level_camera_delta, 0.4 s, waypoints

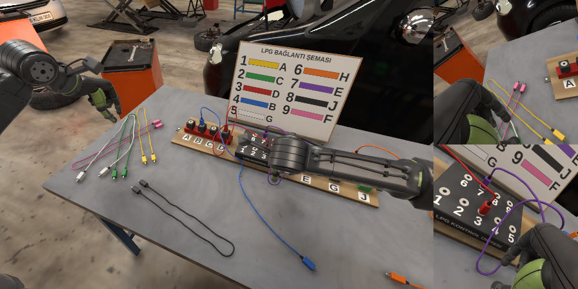R 181 482 350, 0 100 0, 54 0 84, 12, tips 15 28 124, 15 66 125, 6 43 74, -10 40 66, -21 39 59. L -290 343 460, 16 99 -1, -3 0 -100, 12, tips 15 -28 124, 15 -65 125, 6 -44 74, -10 -40 66, -21 -39 60. Base. Head 12 45. Camera 1377, 0 71 70, 100 0 0

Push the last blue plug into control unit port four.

R502503500501473492500t501499499i500500500m500500500r500500500l501500499 L500500500500500500501i500500500m500500500r500500499l500500500 B500500500 E500500
